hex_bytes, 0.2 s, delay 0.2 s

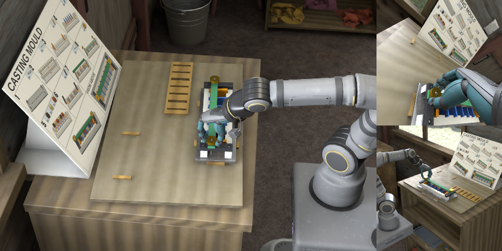R 50 1033 1038, 0 100 0, -84 0 55, 22, tips 12 22 105, 21 56 106, 6 57 106. Base. Camera 1112, -1 69 73, 100 1 0

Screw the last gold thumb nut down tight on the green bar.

7FC8027F87FD801A6EF2E81288B7C17F77AC7E98027C07E6800800800
